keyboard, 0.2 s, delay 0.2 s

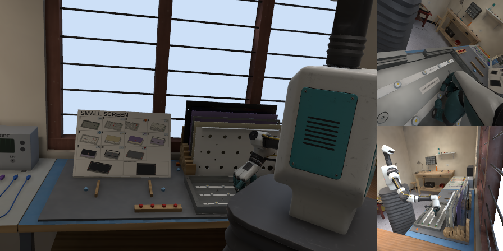R 281 599 1246, -1 100 -1, -81 -1 -59, 12, tips 18 27 107, 17 66 108, 6 43 74, -10 41 64, -22 40 58. Base. Camera 1433, 2 25 97, 100 -8 0

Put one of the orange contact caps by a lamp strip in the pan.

> d21 r21 s2 q5 ring 0 0 1 little 1 -1 2
